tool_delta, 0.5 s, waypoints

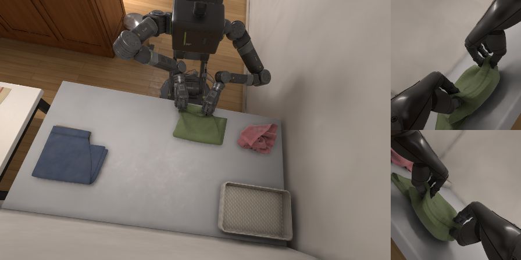R 50 982 533, 2 87 -50, 21 -49 -84, 2, tips 17 37 124, 22 54 126, 5 53 127, -13 47 122, -28 49 109. L 173 981 510, -15 87 -47, 44 49 75, 2, tips 17 -38 124, 22 -55 127, 4 -54 126, -12 -47 122, -27 -49 109. Base. Camera 1039, 11 92 37, 99 -12 0

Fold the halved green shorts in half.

R497488509494495500498t504539478i497474488m500487492r500500500l500500500 L505513510508498500498t505460478i497529486m500512494r500500500l499500500 B500500500
